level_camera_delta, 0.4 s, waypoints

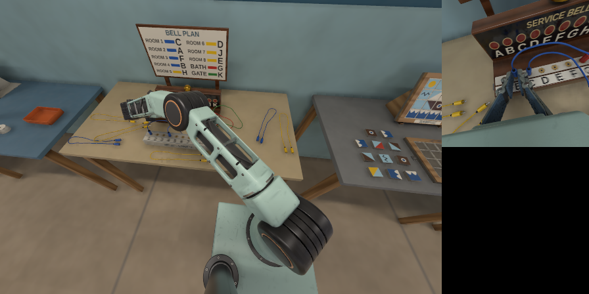R -332 606 651, 10 67 73, 99 -2 -12, 13. Base. Camera 687, 0 84 55, 100 0 0

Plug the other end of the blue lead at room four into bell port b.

R500509500499500500487 B500500500
